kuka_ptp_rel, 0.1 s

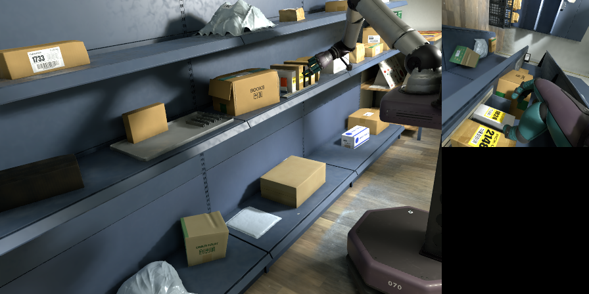R joints 16 51 -32 85 -92 -96 -26, 603 -149 898, 84 28 -47, -31 95 0, 54, tips 14 12 124, 24 81 125, 6 81 125, -10 40 66, -21 39 59. Torso joints 584. Base. Camera -264 1368 1258, 65 -65 -39, -73 -67 -10

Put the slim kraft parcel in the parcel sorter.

PTP_REL {A1 -3.54, A2 -3.13, A3 -1.34, A4 3.64, A5 -0.42, A6 4.24, A7 4.02}
GRIP(53.4)
